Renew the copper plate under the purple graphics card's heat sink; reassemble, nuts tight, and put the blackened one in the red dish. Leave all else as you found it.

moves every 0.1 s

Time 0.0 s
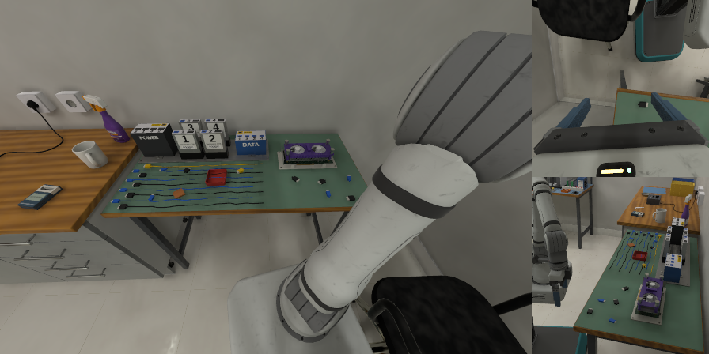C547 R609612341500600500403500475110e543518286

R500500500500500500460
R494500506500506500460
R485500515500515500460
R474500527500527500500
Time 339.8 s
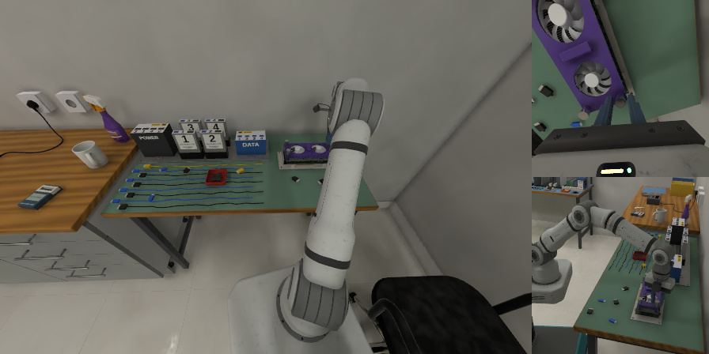C547 R572628431500600501513499599026e548548343

R500500500500443500500
R500500500500443500500
R500499500500443500500
R500500500500443500500
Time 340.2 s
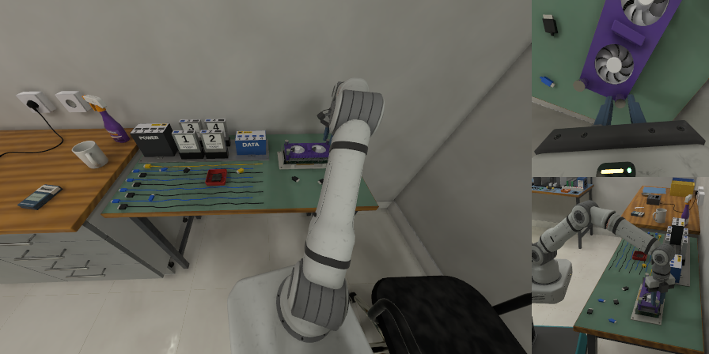C547 R572628431500600501437499578026e548548344

R500500500500443499500
R500500500500442499500
R500500500500442500500
R500500499500443500500
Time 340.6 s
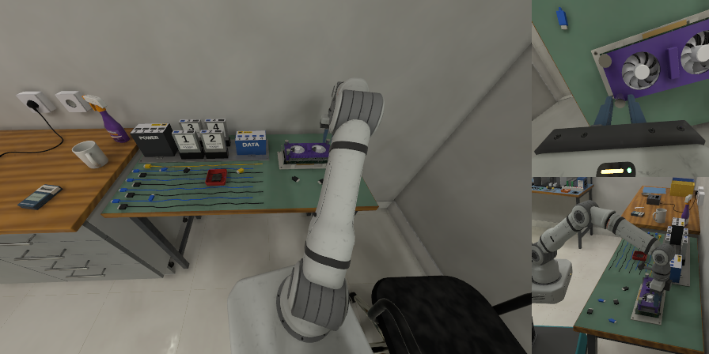C547 R572628431500600501400500507026e548548344

R500500499500443500500
R500499500500443499500
R500499500500443499500
R500500500500442500500
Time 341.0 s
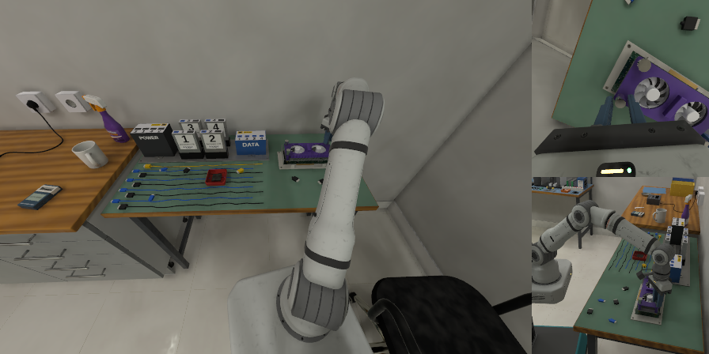C547 R572628431500600501426501433026e548548343

R500500500500442500500
R501500500500443500500
R500500500500443499500
R500499500500443499500
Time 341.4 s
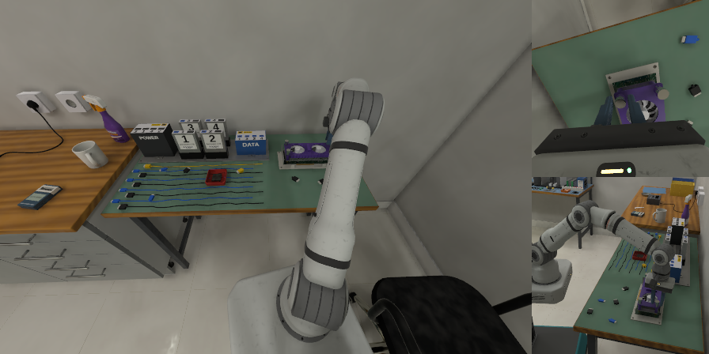C547 R572628431500600501499501400026e548548344

R500500500500443500500
R500500500500443500500
R500500500500443500500
R499499500500448500500
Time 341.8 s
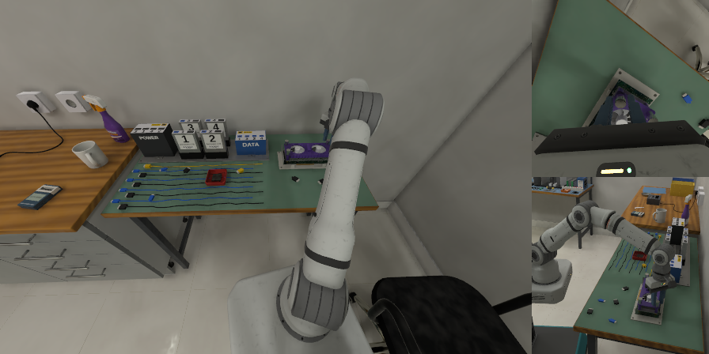C547 R572628431500600501571501430026e548549344

R500499499500457500500
R500500499500474500500
hold
R500500500
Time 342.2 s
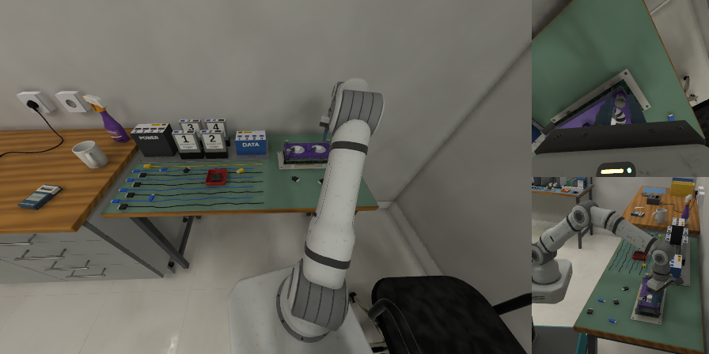C547 R572628431500600501590500455026e548548343

hold
R500500500500501500474
hold
R500500500500505500500
R500499500500518500500
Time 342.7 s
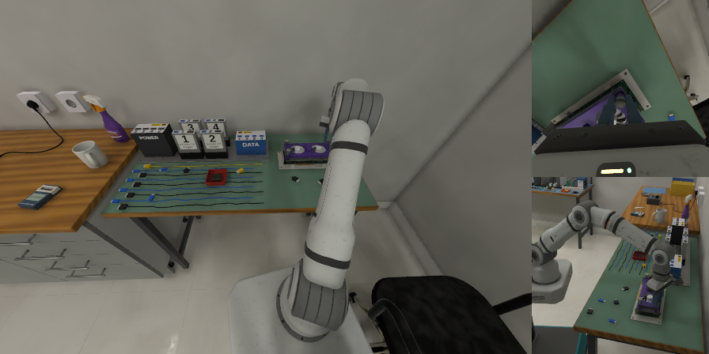C547 R572628431500600501588500453017e548549344

R500499500500533500500
R500499500500546500500
R500499500500554500500
R500499500500557500500
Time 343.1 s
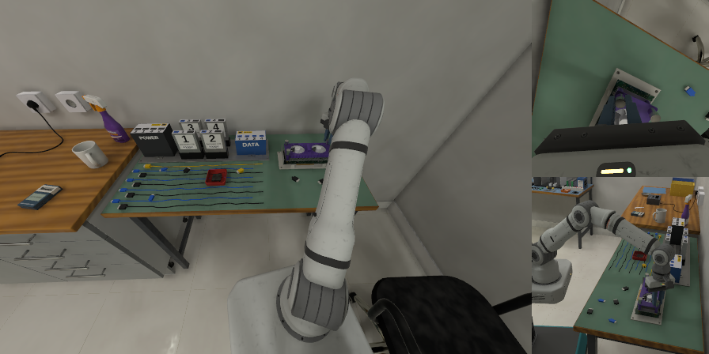C547 R572628431500600501547501411017e548548344

R500499500500558500500
R500499500500558500500
R500499500500558500500
R500499500500558500500
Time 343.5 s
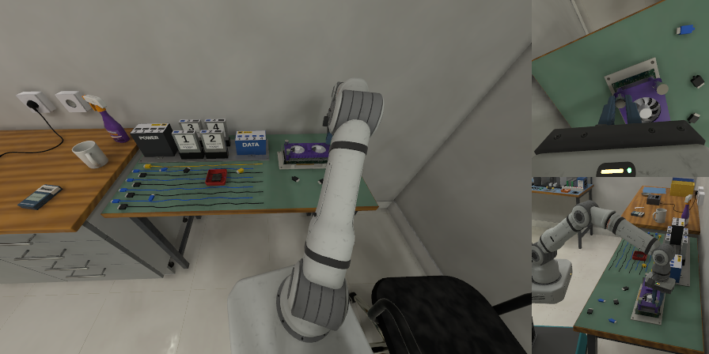C547 R572628431500600500467501406017e548549344

R500499500500558500500
R500499500501557500500
R500499500501557500500
R500499500500558500500
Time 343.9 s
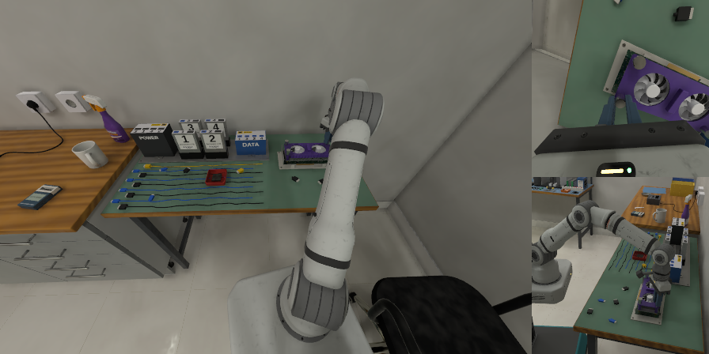C547 R572628431500600501408500460017e548548343

R500499500500558500500
R500499500500558500500
R500499500500558501500
R500499500501558501500
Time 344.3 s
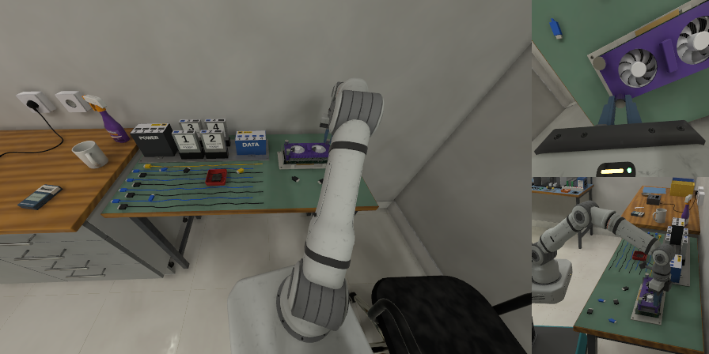C547 R572628431500600500408500540017e548549344

R500499500501558500500
R500499500501557500500
R500499500500557500500
R500499500500558501500
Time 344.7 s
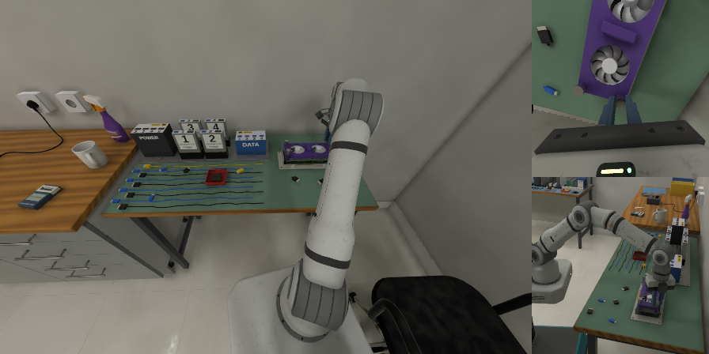C547 R572628431500600500466500594017e548549344

R500499500501558501500
R500499500501558500500
R500499500500557500500
R500499500500553500500
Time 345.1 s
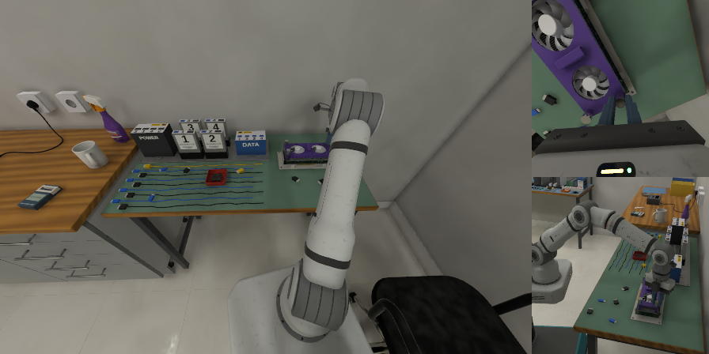C547 R572628431500600501545499589017e548549344

R500499500500544500500
R500500500501527500500
R500500500500511500500
R500500500500503500500
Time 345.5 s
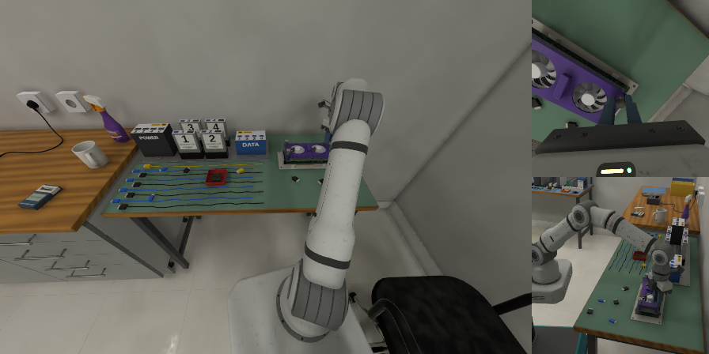C547 R572628431500600501577499564017e548548344

hold
hold
R500500500500511500500
R500500500500522500500
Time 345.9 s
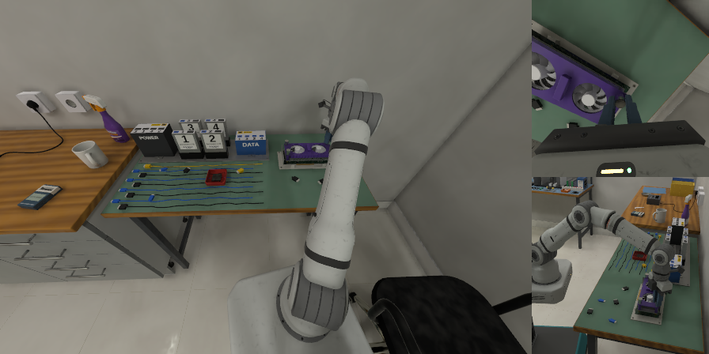C547 R572628431500600501580500560017e548549344

R500500500500528500500
R500500500500526500500
R500500500500517500500
hold
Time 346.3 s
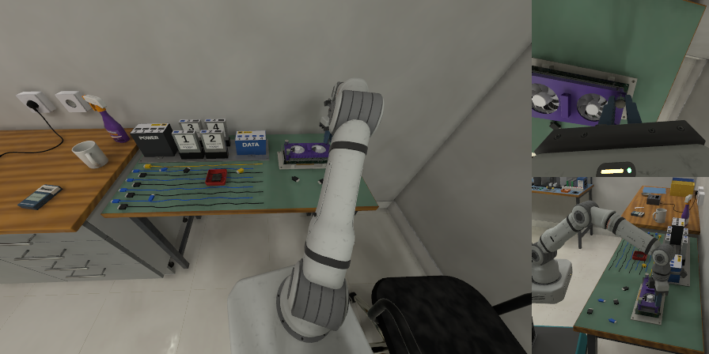C547 R572628431500600501595500531017e548549344

hold
hold
R500500499500501500540
R500500499500501500540
R500500499500501500540
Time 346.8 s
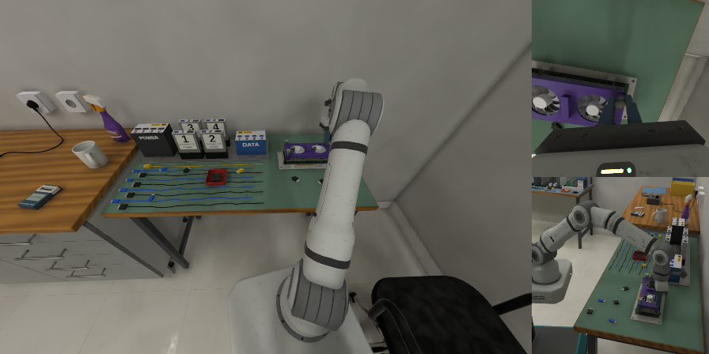C547 R572628431500600500596500529022e548549344

R500499500500501500540
R500499500500500500538
hold
hold
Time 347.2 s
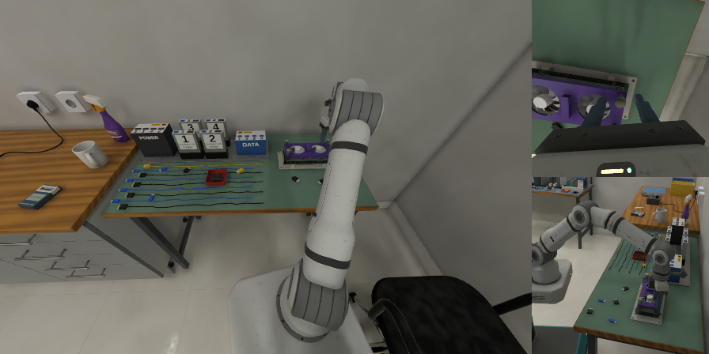C547 R572628431500600500596500529058e548549344

hold
hold
hold
R500494500
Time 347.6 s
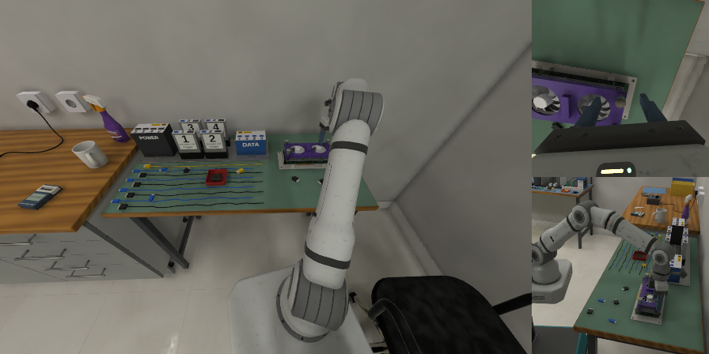C547 R572628431500600500596500529069e548548344

R500484500
R499470499
R497459497
R492453495
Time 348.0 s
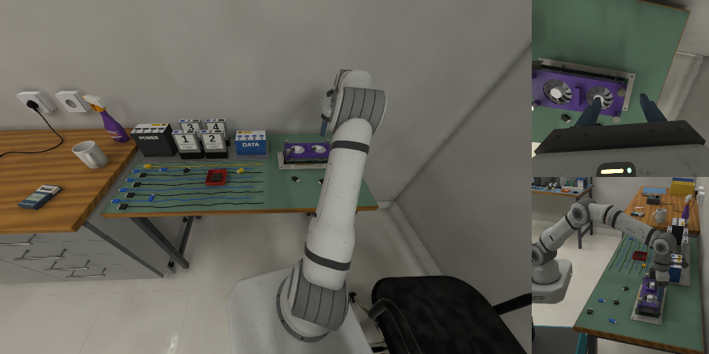C547 R571615430500600501596500529069e547546342

R487452491
R480457486
R473464480
R466476476
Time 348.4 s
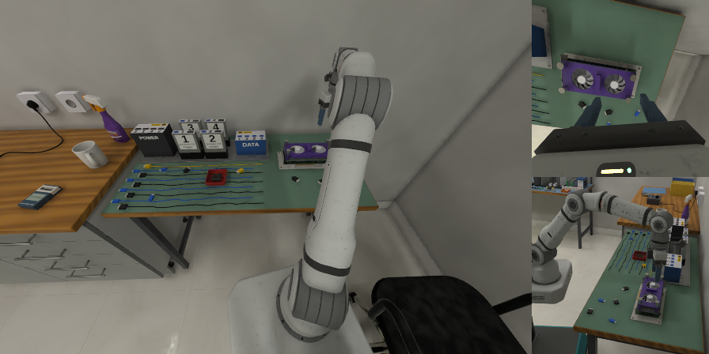C547 R562598424500600501596500529069e542539334

R461487473
R464496475
R471501479
R482504487
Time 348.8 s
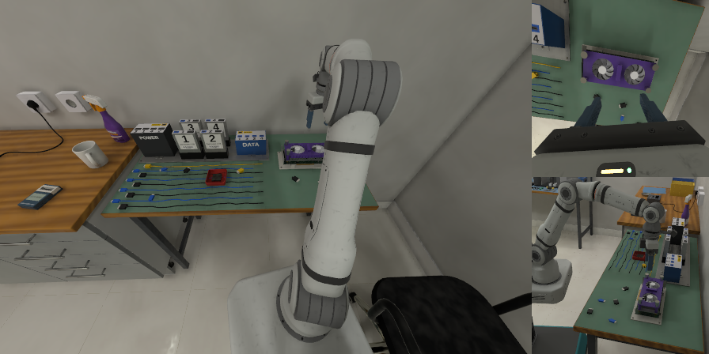C547 R549597414500600501596500529069e535530323

R492502494
hold
hold
hold
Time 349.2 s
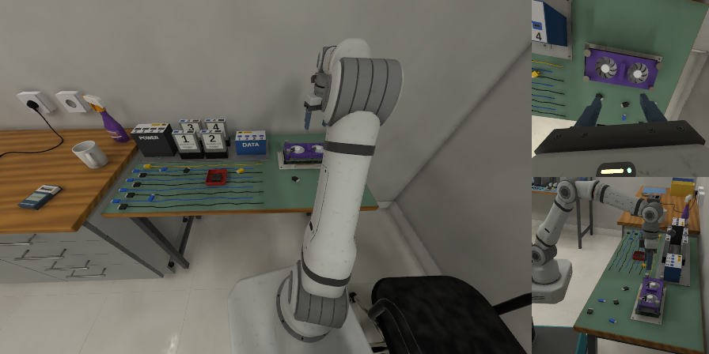C547 R548597414500600501596500529069e534529322

hold
hold
R500500500
hold
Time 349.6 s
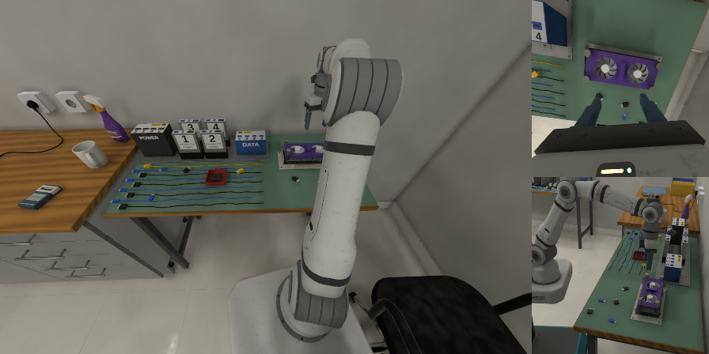C547 R548597414500600500596500529069e534529322

hold
hold
hold
hold
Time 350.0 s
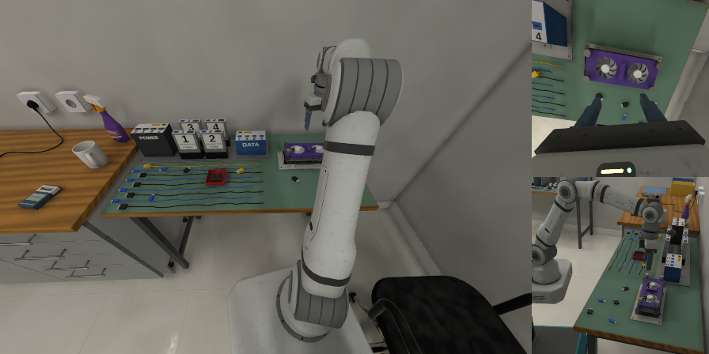C547 R548597414500600500596500529069e534529322

done
